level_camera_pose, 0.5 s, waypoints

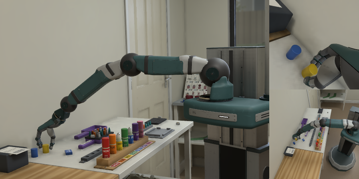R -433 455 1652, -7 100 2, -94 -7 35, 38, tips 15 20 124, 21 73 126, 4 73 125. Base. Camera 487, 0 12 99, 100 4 0
R392614663493600502406493535038t500500500i500500500m500500500 B500500500

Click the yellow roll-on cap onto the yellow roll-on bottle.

R392614663493600502406493535023t500507500i500491500m500494500
